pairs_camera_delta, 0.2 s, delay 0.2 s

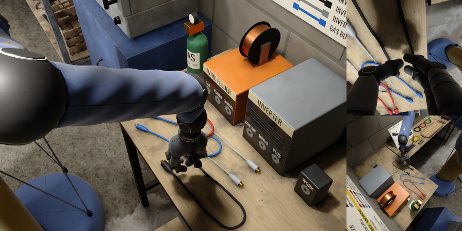R 37 147 1093, -3 54 84, -96 20 -17, 0, tips 0 -13 177, 15 7 178, -15 10 178. Base. Camera 1011, -6 -66 -75

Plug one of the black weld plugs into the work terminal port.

position x=-11 y=-4 z=+3 rotation rx=-0.6 ry=-1.7 rz=-2.2 thumb thumb_x=+0 thumb_y=-1 thumb_z=-1 index index_x=+0 index_y=+4 index_z=-1 middle middle_x=+0 middle_y=+3 middle_z=-1 | base forward=+0 left=+0 turn_left=+0.0
